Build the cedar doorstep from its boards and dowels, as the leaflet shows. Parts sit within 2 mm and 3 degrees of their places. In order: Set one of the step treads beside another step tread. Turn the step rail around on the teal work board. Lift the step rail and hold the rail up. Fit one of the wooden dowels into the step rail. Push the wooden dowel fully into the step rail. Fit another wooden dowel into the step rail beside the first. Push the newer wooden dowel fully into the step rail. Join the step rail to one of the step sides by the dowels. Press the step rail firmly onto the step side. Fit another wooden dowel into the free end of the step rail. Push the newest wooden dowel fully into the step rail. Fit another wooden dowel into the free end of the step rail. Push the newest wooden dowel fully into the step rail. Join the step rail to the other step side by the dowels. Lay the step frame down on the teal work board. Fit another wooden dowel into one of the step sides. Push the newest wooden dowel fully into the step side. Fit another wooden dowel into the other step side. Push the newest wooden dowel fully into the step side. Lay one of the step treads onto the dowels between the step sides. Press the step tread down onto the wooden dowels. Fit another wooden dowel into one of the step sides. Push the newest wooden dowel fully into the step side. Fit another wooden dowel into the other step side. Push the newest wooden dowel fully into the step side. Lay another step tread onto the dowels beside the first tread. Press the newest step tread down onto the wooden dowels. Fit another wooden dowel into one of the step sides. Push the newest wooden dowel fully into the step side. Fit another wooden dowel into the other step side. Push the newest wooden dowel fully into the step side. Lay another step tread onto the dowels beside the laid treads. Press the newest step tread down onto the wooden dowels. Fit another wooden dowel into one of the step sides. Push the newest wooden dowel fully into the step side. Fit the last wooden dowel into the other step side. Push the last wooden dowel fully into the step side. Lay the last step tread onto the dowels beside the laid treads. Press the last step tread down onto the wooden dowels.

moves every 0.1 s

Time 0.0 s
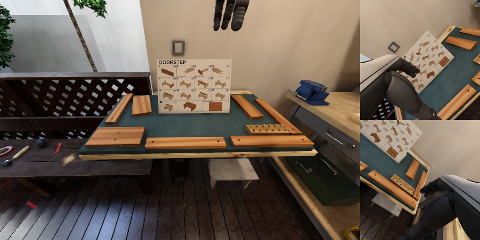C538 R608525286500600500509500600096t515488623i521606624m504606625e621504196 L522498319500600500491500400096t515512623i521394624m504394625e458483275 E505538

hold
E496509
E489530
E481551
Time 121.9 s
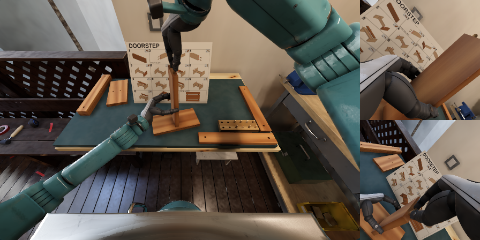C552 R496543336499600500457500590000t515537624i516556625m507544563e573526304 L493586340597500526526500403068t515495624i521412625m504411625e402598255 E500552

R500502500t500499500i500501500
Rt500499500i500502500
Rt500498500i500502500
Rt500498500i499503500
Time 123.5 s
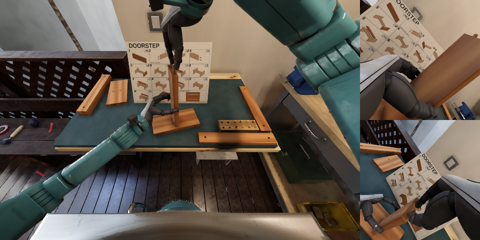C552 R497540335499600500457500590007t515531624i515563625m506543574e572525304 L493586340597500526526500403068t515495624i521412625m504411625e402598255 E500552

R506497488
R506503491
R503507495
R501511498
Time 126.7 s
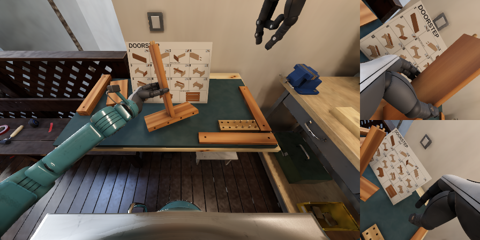C552 R554527335500600500464500593007t515531624i515562625m506544574e612524284 L483571346591496542538466414068t517495625i521412625m504411625e397590263 E500552

R539500503 L476483514478489489500t503454490e506496513
R526500502 L476484514478489488500e511500513
R513500501 L477486514479489486500e516504513
L476488515480488485500e522507513
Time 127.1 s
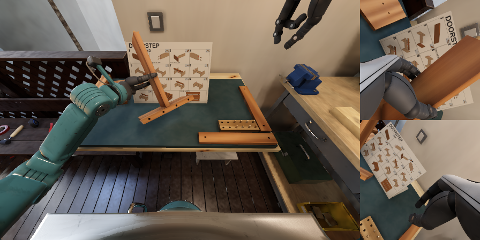C552 R566527336499600500466500594007t515531624i515562625m506544574e618526279 L471564354580496559541431440068t513495624i521412625m504411625e401589268 E500552

L476492515480488484500t508455490m500517497e528510512
L476494515481488483500e532510512
L477496515482489482500e534509512
L477498515483488481500e535507513
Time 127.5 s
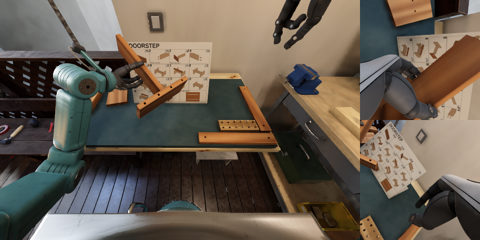C552 R566528336500600500466500594007t515531624i515562625m506544574e618526279 L461562361568496573528409469068t515495624i522412625m504411625e413594273 E500552

L477499515483488481500e532502514
L477500515484488480500e522497514
L477499515485488479500
L476500515486488479500
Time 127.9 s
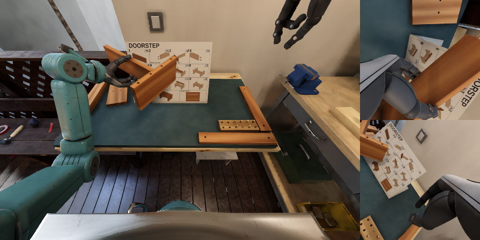C552 R566527336500600500466500594007t515531624i515562625m506544574e618526279 L451562367555496583506401491068t515495624i522412625m504411625e423593279 E500552

L476499515487489478500
L476499516488489477500e512492512
L476498516490488477500e524491514
L477498515491488477500e535489517
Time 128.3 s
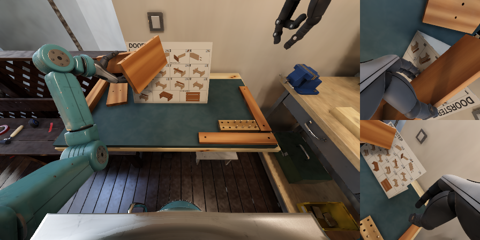C552 R566527336500600500466500594007t515531624i515562625m506544574e618526279 L439562375537496593469405508068t515495624i522412625m505411625e430589284 E500552

L478500515491488476500e537484518
L477501515492488475500e534480519
L477501516493488475500e529476518
L477502516494488475500e524473517
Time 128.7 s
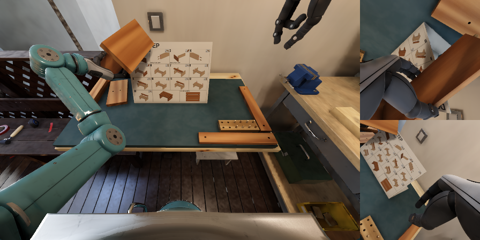C552 R566527336500600500466500594007t515531624i515562625m506544574e618526279 L428562382519496598436424510068t517495625i522412625m505411625e444581292 E500552

L477502516496488475500e519472516
L477503515497488475500e514473515
L476504515498488475500e509473513
L476505515500488475500e504473512
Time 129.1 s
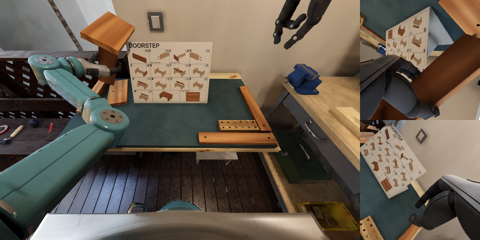C552 R566527336500600500466500594007t515531624i515562625m506544574e618526279 L417564389501496600412453499068t518495625i522412625m504411625e450570298 E500552

L477505515501488475500e501475510
L480505514500489477500e498477509
L488503508500494486500e498486505
L496501502e499495502
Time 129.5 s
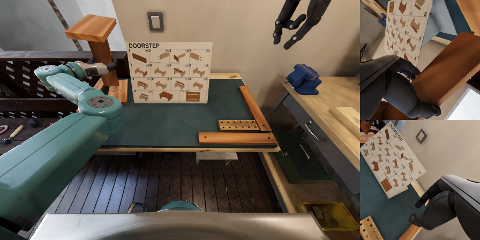C552 R566528336500600500466500594007t515531624i515562625m506544574e618526279 L410567394488497599403478488068t521495625i521412625m504412625e449561302 E500552

Lt499454490m500515498
hold
L500498500500499500500
hold
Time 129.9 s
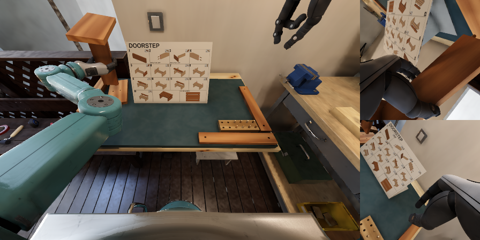C552 R566527336500600500466500594007t515531624i515562625m506544574e618526279 L410566394487497599403478487068t519495625i521412625m504412625e449560302 E500552

L496500502500498496500
L490502507500495489500t499454490e495488504
L487504509501494485500e493484505
L489504508501494487500e493488504
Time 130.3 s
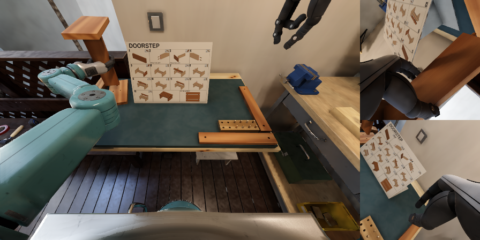C552 R566528336500600500466500594007t515531624i515562625m506544574e618526279 L406568397480499598402493480068t518495625i521412625m504412625e447557303 E500552

L492507505500496491500e494494502
L495508503500498495500e495497501
L497510501500499498500e497499500
L499509500t499454490e498499500
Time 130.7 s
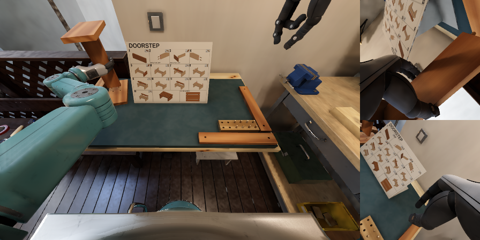C552 R566528336500600500466500594007t515531624i515562625m506544574e618526279 L404572398477500597403499477068t518495625i521412625m504412625e445555304 E500552

L500508500e499498500
L500506500e499497500
L500504500e499498500
hold
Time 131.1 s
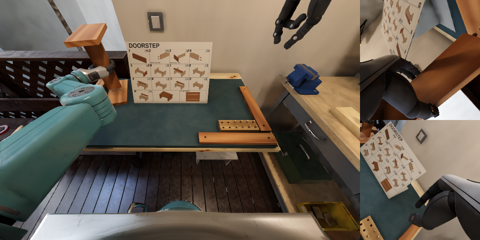C552 R566527336500600500466500594007t515531624i515562625m506544574e618526279 L403575398477500597403499477068t517495625i521412625m504411625e444555304 E500552

hold
hold
hold
hold
